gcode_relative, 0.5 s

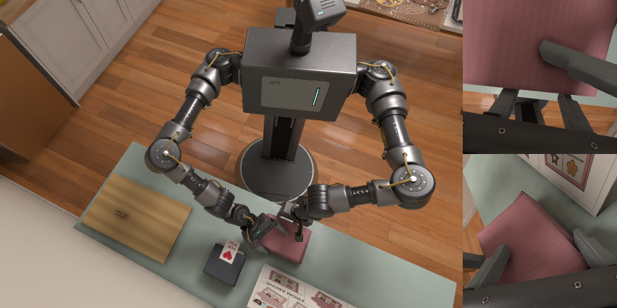R 576 3 63, 20 69 -70, 67 -62 -41, 95. L 483 42 59, -5 -23 -97, -21 -95 24, 56. Base. Camera 768 -51 1181, -42 -13 -90, -16 98 -7

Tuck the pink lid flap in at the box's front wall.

T1 G91 G1 X-1.8 Y3.6 Z-7.1 A-14.9 B1.1 C4.7 S92.0
T2 G91 G1 X-14.4 Y4.5 Z19.4 A-1.7 B-9.2 C-0.9 S55.9
